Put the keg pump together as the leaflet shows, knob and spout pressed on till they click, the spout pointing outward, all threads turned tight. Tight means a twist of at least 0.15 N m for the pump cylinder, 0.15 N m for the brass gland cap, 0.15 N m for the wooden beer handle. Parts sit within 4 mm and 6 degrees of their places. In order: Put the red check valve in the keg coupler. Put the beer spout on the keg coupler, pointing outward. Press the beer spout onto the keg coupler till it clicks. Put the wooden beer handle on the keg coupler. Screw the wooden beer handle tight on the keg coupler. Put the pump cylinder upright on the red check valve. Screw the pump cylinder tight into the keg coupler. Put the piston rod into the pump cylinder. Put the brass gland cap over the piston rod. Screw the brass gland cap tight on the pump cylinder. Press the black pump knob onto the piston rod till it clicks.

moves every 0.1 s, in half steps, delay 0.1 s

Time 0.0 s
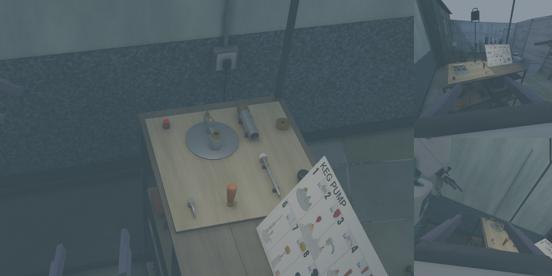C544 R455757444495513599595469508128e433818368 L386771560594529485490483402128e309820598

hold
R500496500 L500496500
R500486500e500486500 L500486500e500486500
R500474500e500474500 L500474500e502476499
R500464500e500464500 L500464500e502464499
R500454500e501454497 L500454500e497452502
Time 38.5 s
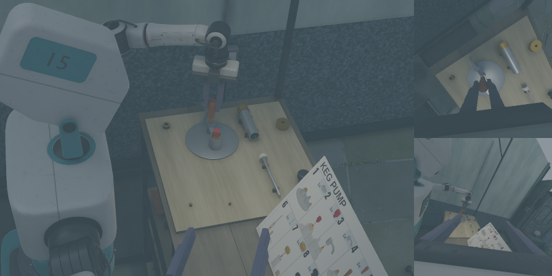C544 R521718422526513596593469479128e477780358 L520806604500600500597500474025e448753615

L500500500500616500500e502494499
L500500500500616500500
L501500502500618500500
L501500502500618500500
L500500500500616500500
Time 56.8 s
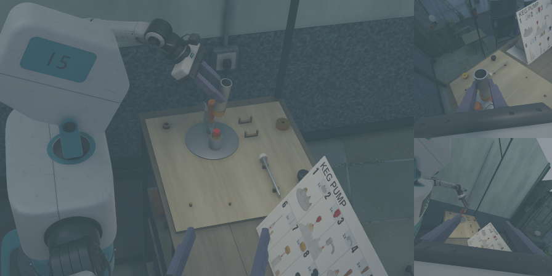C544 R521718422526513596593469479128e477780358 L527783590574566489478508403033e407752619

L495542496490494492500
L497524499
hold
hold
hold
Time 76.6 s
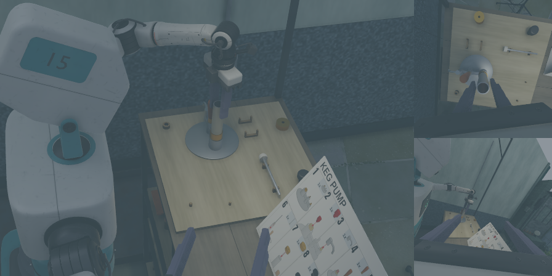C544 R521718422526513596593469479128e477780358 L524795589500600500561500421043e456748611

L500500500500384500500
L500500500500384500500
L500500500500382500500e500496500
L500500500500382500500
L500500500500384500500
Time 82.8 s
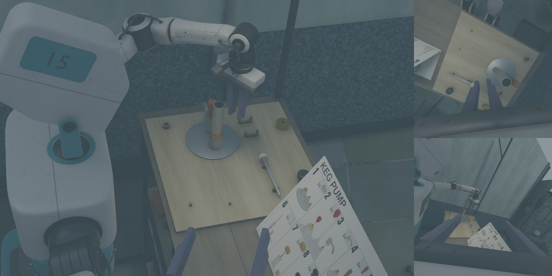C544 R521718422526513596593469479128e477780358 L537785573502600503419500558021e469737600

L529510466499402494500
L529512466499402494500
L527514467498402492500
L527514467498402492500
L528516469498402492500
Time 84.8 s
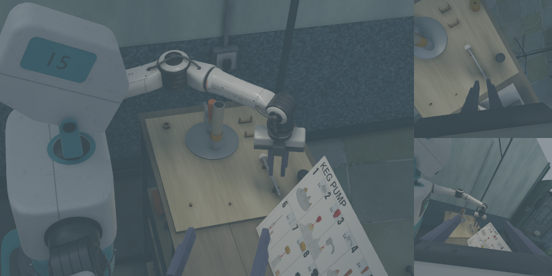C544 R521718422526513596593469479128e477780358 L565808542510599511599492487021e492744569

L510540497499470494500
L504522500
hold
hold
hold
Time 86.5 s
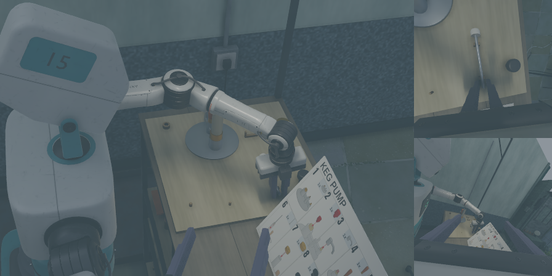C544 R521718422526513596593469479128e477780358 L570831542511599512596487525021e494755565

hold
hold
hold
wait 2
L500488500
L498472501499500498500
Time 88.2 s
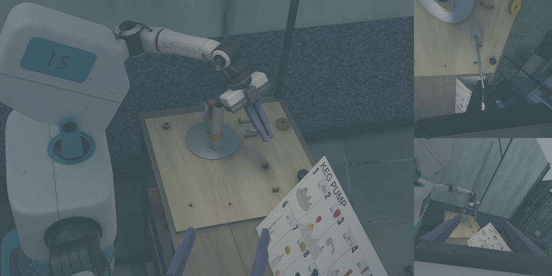C544 R521718422526513596593469479128e477780358 L557784555552580469576473559007e460747608

L458406547455482469500
L456410550455482469500
L453414554456480470500
L448416557456480470500
L443422560457482468500
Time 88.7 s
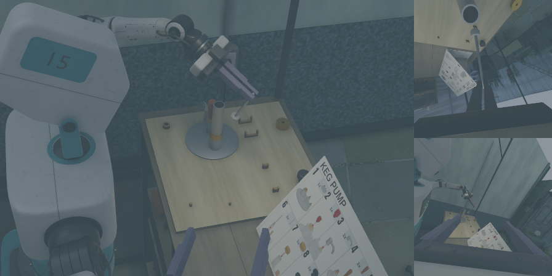C544 R521718422526513596593469479128e477780358 L546761567576547456557482580007e426752620

L441432564460482468500
L439452570467484476500
L443476565475490482500
L460500546487494489500e442506481
L478518525495498496500
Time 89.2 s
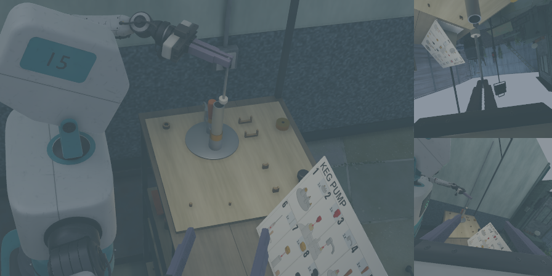C544 R521718422526513596593469479128e477780358 L528746586591510460541499591007e394750615

L491516508497500499500
hold
L500502500
hold
hold
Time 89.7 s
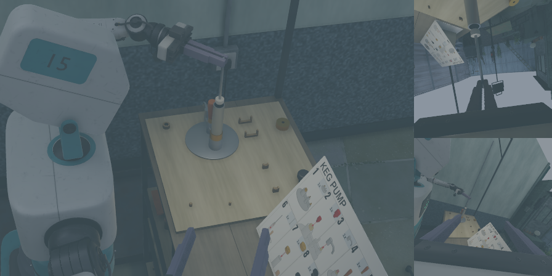C544 R521718422526513596593469479128e477780357 L526749588591509460540500592007e390752614

L499502498
L499510498
L499524498
L499540498
L500556500
L500568500
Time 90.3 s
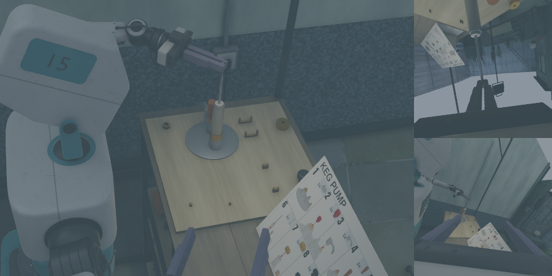C544 R521718422526513596593469479128e477780357 L526753588591509460540500592007e389753614

L500570500
L500566500
L500556500
L500546500
L500534500
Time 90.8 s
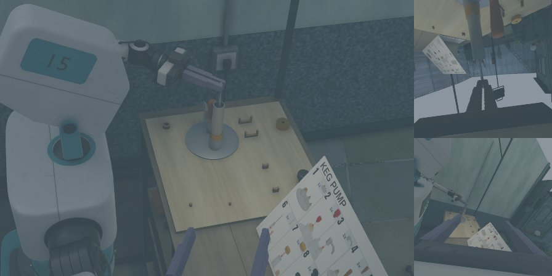C544 R521718422526513596593469479128e477780357 L526772588591508460540500592007e390756614

L500522500500500500514
L500510500
hold
hold
hold
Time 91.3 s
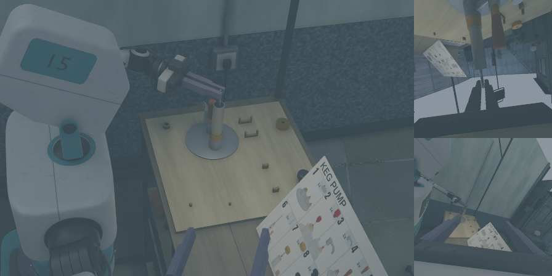C544 R521718422526513596593469479128e477780357 L526777588591508460540500592021e391757614

hold
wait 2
L482498509e480504491
L461496521504500500540e461506482
L456490543523500495540e457502479
L468488559544502492540
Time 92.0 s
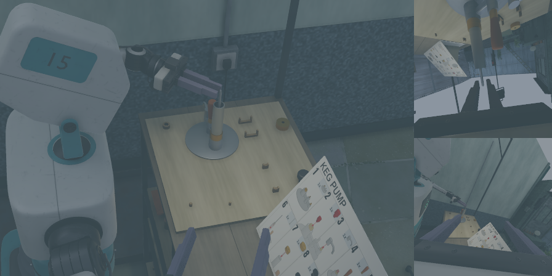C544 R521718422526513596593469479128e477780358 L524776589591509460540500592021e386758612

L508502559568504489540
L548518548588506486540
L570528537595510487530
L570534530593514488500
L565540526593516491500
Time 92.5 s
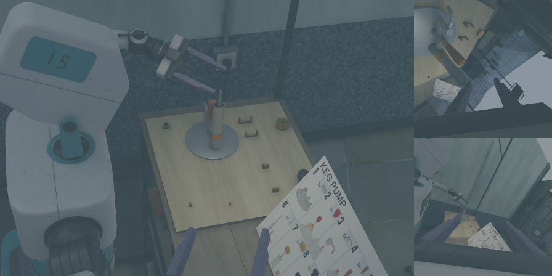C544 R521718422526513596593469479128e477780358 L527778604591524466541439567066e392755614

L564546524594520492500
L565550522592524493500
L564552520591526496500
L559554520591530499500
Re500502500 L557556517589534500500e575494504
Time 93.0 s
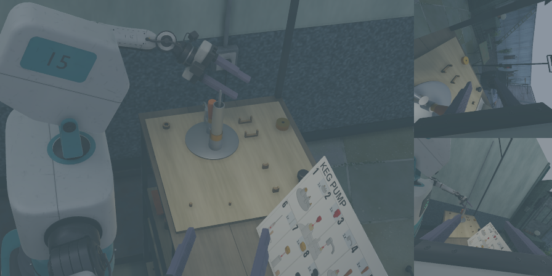C544 R521718422526513596593469479128e477780358 L545791610587544477541410486066e411753619

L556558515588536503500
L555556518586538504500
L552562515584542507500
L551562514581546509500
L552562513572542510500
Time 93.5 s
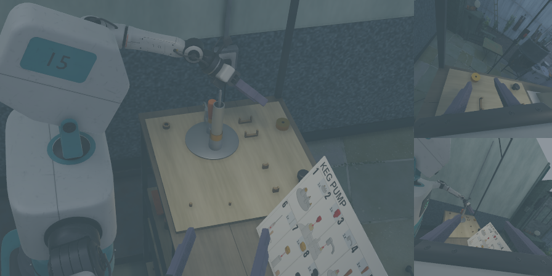C544 R521718422526513596593469479128e477780358 L559805615580559489525449418066e433753619

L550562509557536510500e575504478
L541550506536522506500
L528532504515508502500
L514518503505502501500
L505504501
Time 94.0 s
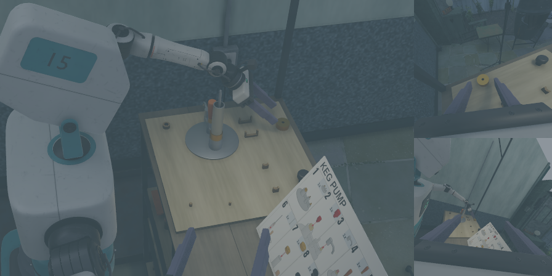C544 R521718422526513596593469479128e477780358 L572821617573569498497500400066e450755614

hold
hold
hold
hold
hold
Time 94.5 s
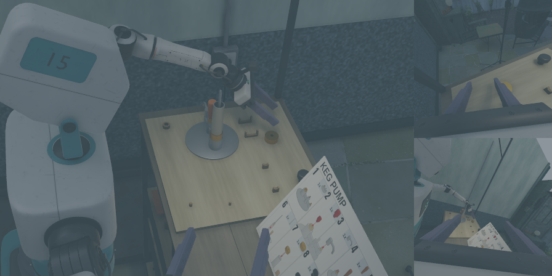C544 R521718422526513596593469479128e477780358 L573822617573569498497501400066e451755613

L516492481498502501500
L533484459499506503500
L552476443502516503500
L564470433503526505500
L564468424502530508500
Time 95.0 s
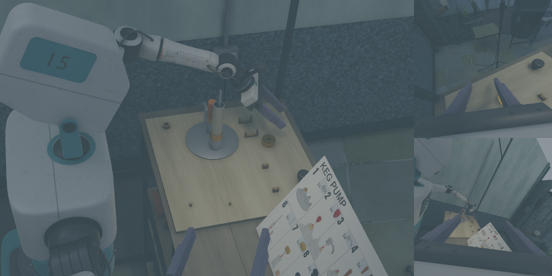C544 R521718422526513596593469479128e477780358 L579818609571570494491501400066e458755610

L551468422502530508500
L508476439502532508500
L459488467502534508500
L424506502502532508500
L408520526502532508500
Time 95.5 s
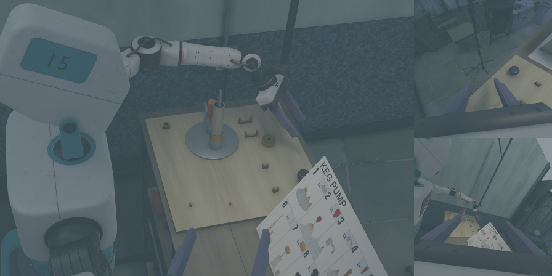C544 R521718422526513596593469479128e477780358 L587812593562575477464501407066e469755602

L410530533502528508500
L421532532501522506500
L444532523500514504500
L466526514499506503500
L484516505
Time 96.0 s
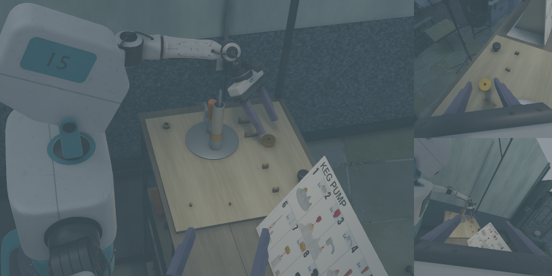C544 R521718422526513596593469479128e477780358 L565818599550579465442501418066e457758610

hold
hold
L509516492
L518532487
L523538484
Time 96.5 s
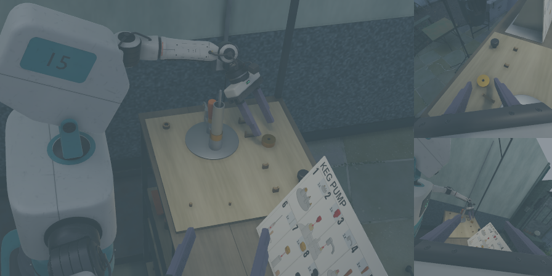C544 R521718422526513596593469479128e477780358 L563821599549579464441500419066e456759611

L523534484
L518528487
L512520493
L507510496
hold
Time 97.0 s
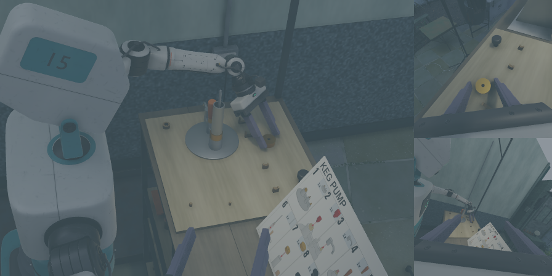C544 R521718422526513596593469479128e477780358 L568830596549579464441500419066e462764607

hold
L500500500500500500460
L500500500500500500460
L500500500500500500460
L500500500500500500460
L500500500500500500490
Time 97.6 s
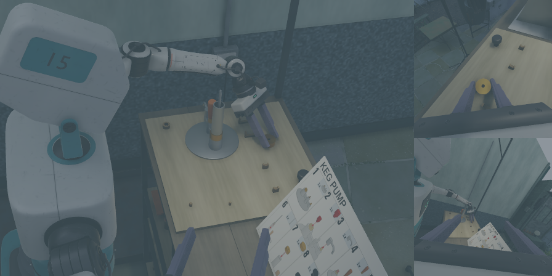C544 R521718422526513596593469479128e477780358 L568830596549579464441500419044e462764606

L500500500500500500490
L500500500500500500490
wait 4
L500470500
L497438499500498500500e488462512
L496410500500492500500
L492396498500488500500
L488390500500482500500
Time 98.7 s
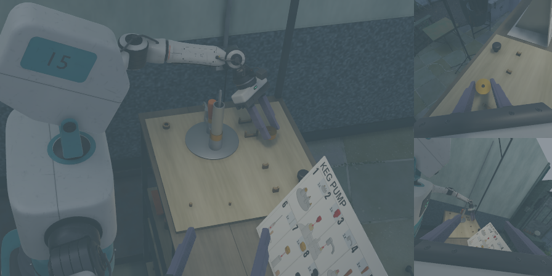C544 R521718422526513596593469479128e477780358 L568822596550579465442500418044e460757609

L486390499500478500500
L481390500498478501500
L480390498498478501500
L477392497500478500500
L472394496500478500500
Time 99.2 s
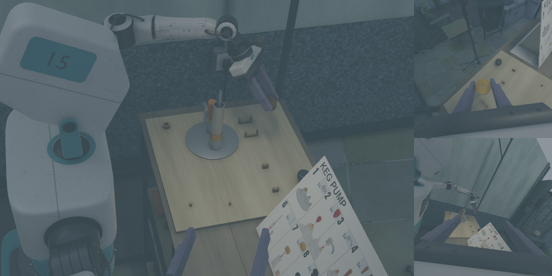C544 R521718422526513596593469479128e477780358 L564789595556579476461500408044e451744613

L467394496498478501500e477454500
L464396494498478501500e477452497
L456400494500478500500
L448406492500478500500
L432422488500478500500
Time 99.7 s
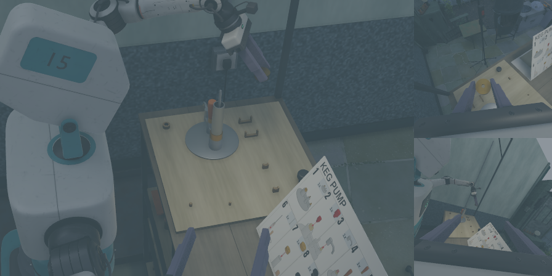C544 R521718422526513596593469479128e477780358 L554760594560579488481500402044e444732613

L416448485501478502500
L413500485500478500500
L421550485498480501500
L440578490499484503500
L458584493499490503500
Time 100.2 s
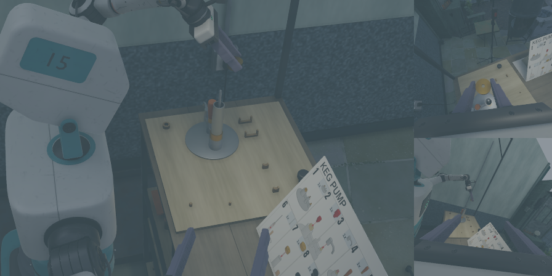C544 R521718422526513596593469479128e477780358 L533753590562579502503500400044e429733617

L475572494498494501500
L488550496
L496526498
hold
hold
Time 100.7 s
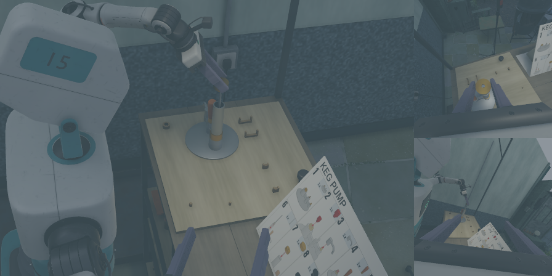C544 R521718422526513596593469479128e477780358 L527769589561579505508500400044e423740619

hold
L502504499501500502500
L501512497499500503500
L499528498e497502499
L498542501500500500500e489510502
L499548503e489512502
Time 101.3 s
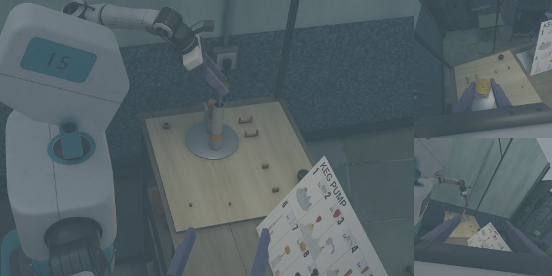C544 R521718422526513596593469479128e477780358 L527773589560580504508499400044e423741619

L498550501
L500540500
L499528498
hold
L500502500
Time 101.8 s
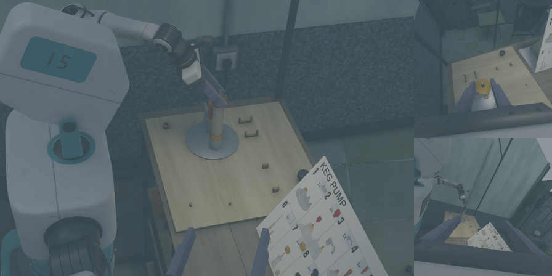C544 R521718422526513596593469479128e477780358 L527784589560580505508500400044e420744619

L500500500
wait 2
L500502500
L500504500
L500510500
L500516500
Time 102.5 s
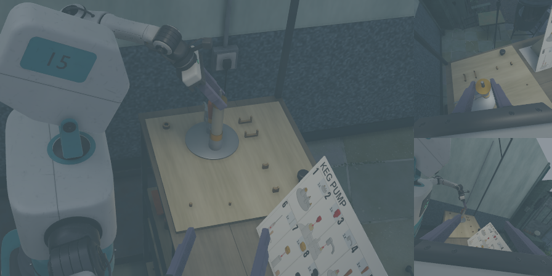C544 R521718422526513596593469479128e477780358 L527785589560580505508500400044e420744619

hold
hold
L500502500
hold
L500502500500504500500
L499502498501526502500
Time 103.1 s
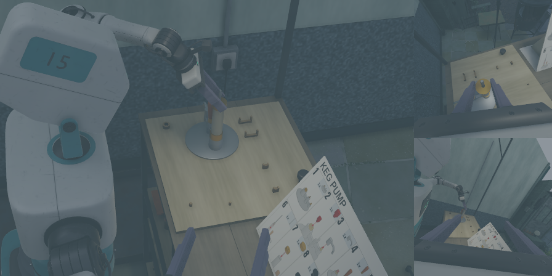C544 R521718422526513596593469479128e477780358 L527787589560580505508500400044e420745619

L500502496501548502500
L500502496500556500500
L500502496500558500500
L498504497500558500500
L498504497500558500500
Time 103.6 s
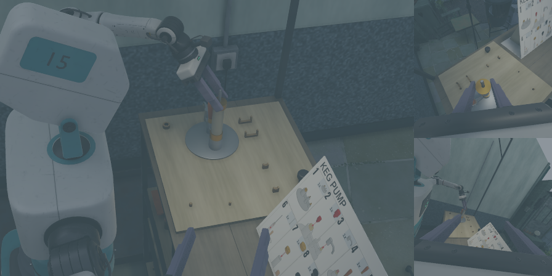C544 R521718422526513596593469479128e477780358 L527787588557580480468500405044e417747620

L498504497501558502500
L496504498501556502500
L496502498500546500500e540486497
L497504499500534500518
L499504498501518502500
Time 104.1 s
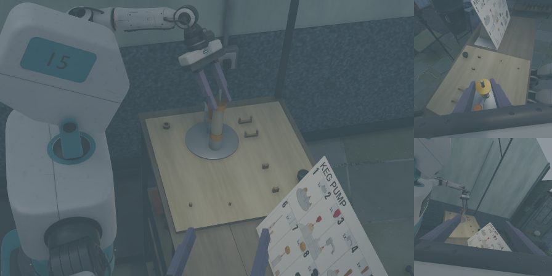C544 R521718422526513596593469479128e477780358 L526787587541580456427500431044e425745619

hold
hold
hold
L500500500
L501500502503494501500
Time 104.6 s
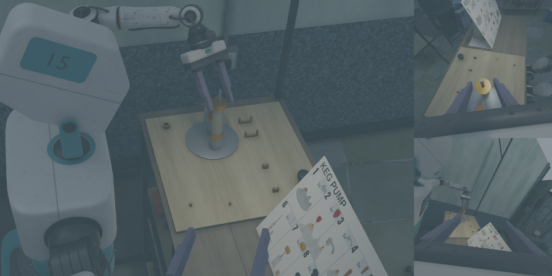C544 R521718422526513596593469479128e477780358 L526788587535580452420499440062e427744619

L500502504514466512500
L499504505526434527500
L498502504524416532500
L499502505516410530500e541458487
L500502507509406527500
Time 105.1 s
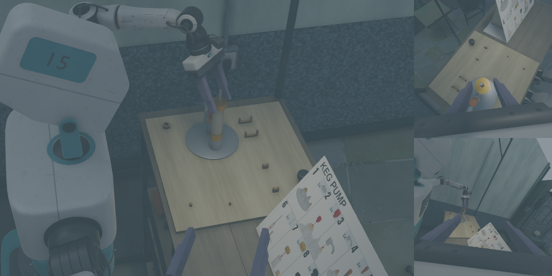C544 R521718422526513596593469479128e477780358 L525788588536591479451499413062e429740618

L497502507505402527500
L497502502498400524500
L498502501494398520500e555462471
L497502502492398517500
L497500502492398514500
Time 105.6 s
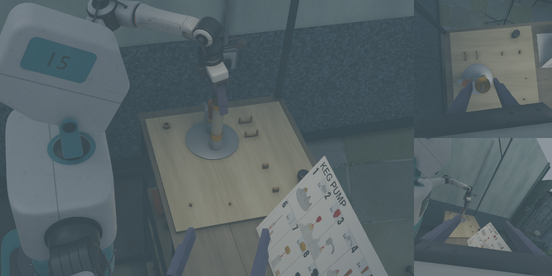C544 R521718422526513596593469479128e477780358 L525789589517598507541499409062e444730612

L497502499490398511500
L499502498490398506500
L497500499490398503500e513490490
L500500500491398501500
L500500500493398500500
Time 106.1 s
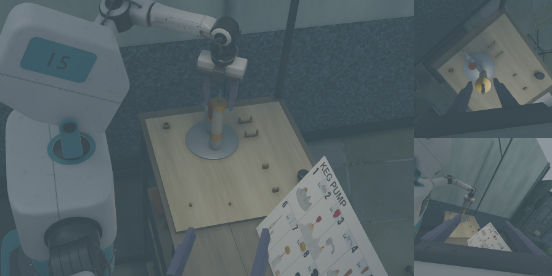C544 R521718422526513596593469479128e477780358 L524789589501600506596500473062e452726608

L500502500495398499500
L500500500496398498500e493486497
L500500500496402498500
L500498500499422498500
L500500500500446500460
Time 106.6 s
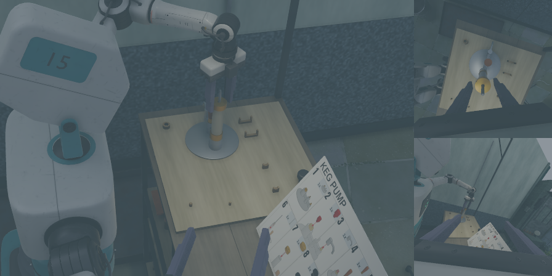C544 R521718422526513596593469479128e477780358 L524789589500600500577500564062e451724607

L500500500500472500460
L500500500500492500460
hold
L500500500500500500460
L500500500500500500490
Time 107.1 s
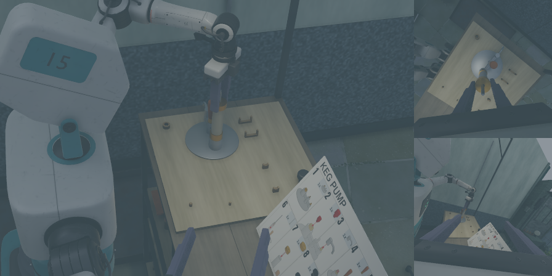C544 R521718422526513596593469479128e477780358 L524789589500600500550500586043e451723607

L500500500500500500490
L500500500500500500490
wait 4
L500500500500550500500
L500500500500600500500
L500500500500616500500
L500500500500616500500
L500500500500616500500e501506502
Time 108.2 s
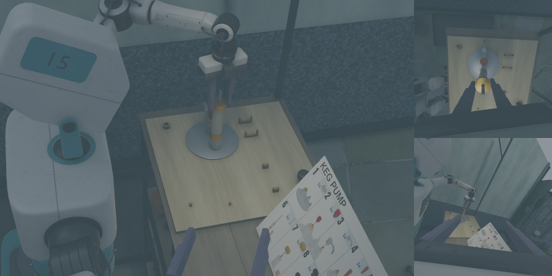C544 R521718422526513596593469479128e477780358 L524789589500600500590500544043e451726608

L500500500500618500500
L500500500500618500500
L500500500500616500500
L500500500500616500500
L500500500500618500500e501504502
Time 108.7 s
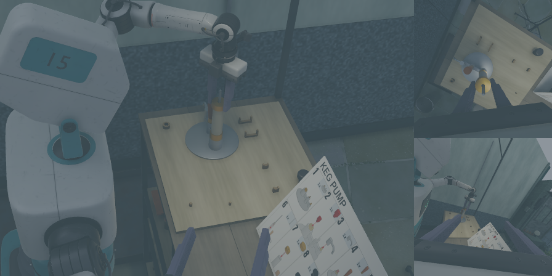C544 R521718422526513596593469479128e477780358 L524789589500600500579500439043e452728608

L500502500500618500500
L500502500500616500500
L498502501500616500500
L498502501500618500500
L498502501500618500500e500502500
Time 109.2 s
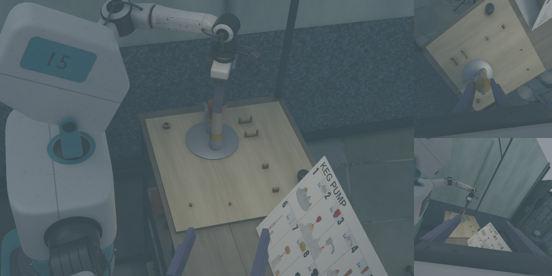C544 R521718422526513596593469479128e477780358 L524789589500600500470500405043e453731609

L498502501500616500500
L500502500500616500500
L500502500500618500500
L498502501500618500500
L499502503500616500500e501504502
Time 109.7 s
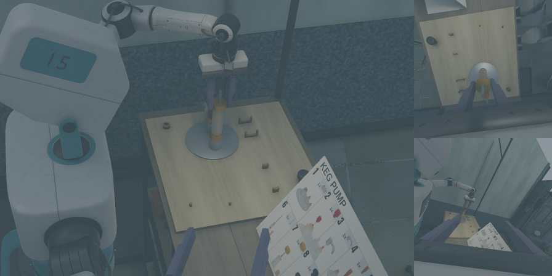C544 R521718422526513596593469479128e477780358 L524789589500600500401500486043e453733610

L501502502500616500500
L501502502500618500500
L501502502500618500500
L500502500500616500500e498504501
L500502500500616500500
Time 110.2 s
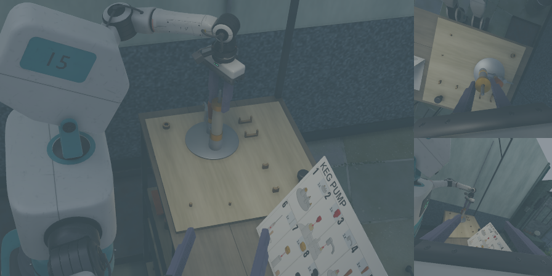C544 R521718422526513596593469479128e477780358 L524789589500600500443500582043e453735610

L500502500500612500500
L500502500500588500500
L500502500500558500510
L500502500500530500500
hold
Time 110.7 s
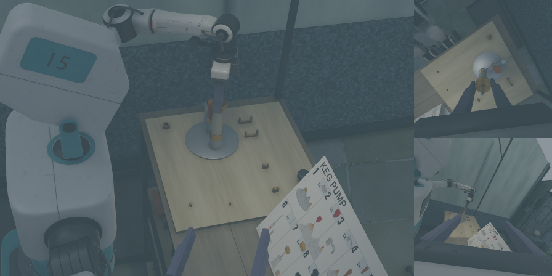C544 R521718422526513596593469479128e477780358 L524789589500600500519500598043e454737610

hold
hold
hold
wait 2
L500500500500452500500e497490499
L500500500500402500500
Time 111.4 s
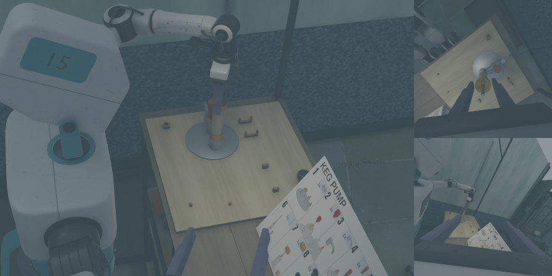C544 R521718422526513596593469479128e477780358 L524790589500600500521500598053e454737610

L502498499500384500500
L500500500500382500500
L501500502500382500500e499494498
L501500502500384500500
L500498500500384500500
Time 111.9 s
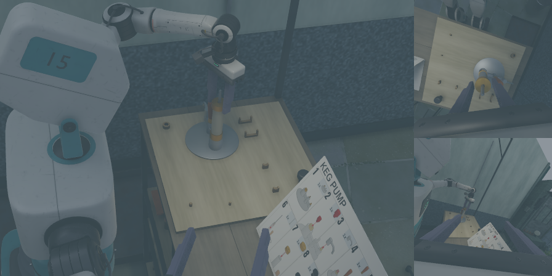C544 R521718422526513596593469479128e477780358 L524790589500600500427500568053e453735610

L499500498500382500500e496486498
L500500500500382500500
L500498500500384500500
L500500500500384500500
L500500500502384499500
